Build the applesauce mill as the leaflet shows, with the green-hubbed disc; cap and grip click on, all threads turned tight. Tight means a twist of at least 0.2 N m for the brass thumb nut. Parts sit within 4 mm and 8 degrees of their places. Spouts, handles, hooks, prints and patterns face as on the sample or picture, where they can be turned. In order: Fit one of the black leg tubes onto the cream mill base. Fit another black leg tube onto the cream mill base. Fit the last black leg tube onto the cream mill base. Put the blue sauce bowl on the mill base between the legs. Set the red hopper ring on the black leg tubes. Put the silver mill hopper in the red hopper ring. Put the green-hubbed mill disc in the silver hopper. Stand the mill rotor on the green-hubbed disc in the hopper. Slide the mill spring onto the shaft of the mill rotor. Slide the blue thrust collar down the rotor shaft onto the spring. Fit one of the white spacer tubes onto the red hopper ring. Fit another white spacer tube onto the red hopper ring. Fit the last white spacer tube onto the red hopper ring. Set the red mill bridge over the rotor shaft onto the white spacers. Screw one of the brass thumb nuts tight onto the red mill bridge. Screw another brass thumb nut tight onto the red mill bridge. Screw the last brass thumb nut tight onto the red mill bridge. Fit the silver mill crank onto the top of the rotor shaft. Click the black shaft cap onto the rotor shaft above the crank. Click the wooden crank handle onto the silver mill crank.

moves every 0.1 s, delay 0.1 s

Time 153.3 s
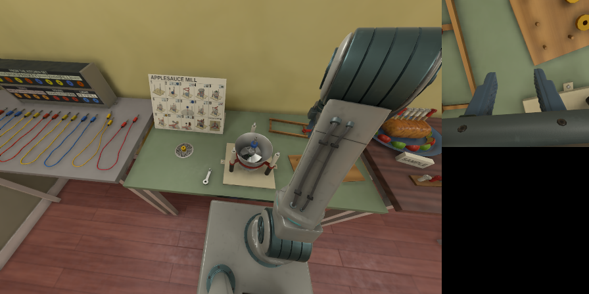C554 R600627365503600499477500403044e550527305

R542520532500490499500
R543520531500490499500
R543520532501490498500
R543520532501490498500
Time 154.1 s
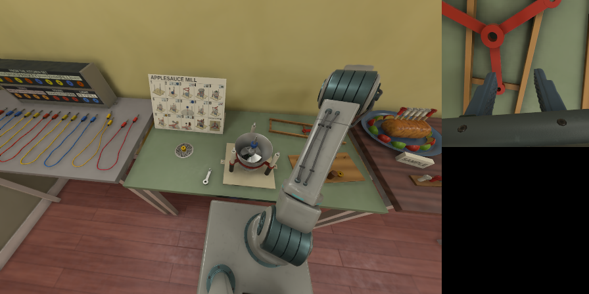C554 R635643392506600501505500400044e574554331

R519519514501495499500
R509515507
R502510502500500499500
hold
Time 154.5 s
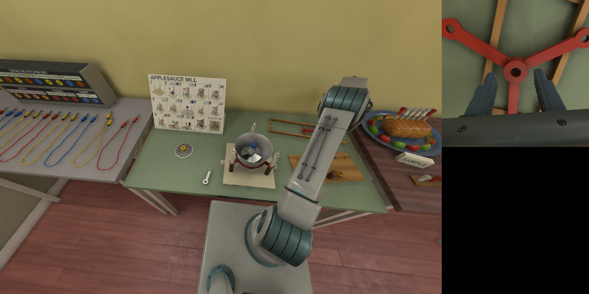C554 R644651398507600502512501401044e582566336

hold
hold
hold
R500505499
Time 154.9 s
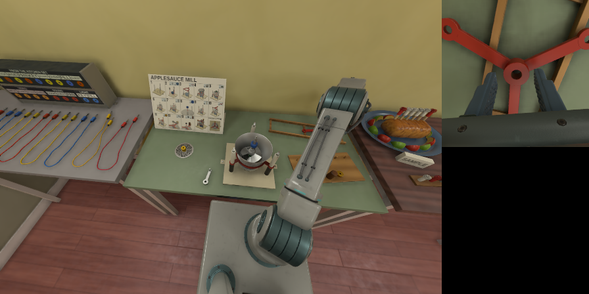C554 R644653398507600502512501401044e582566336

R501509498
R501512499
R500510500
R499507500
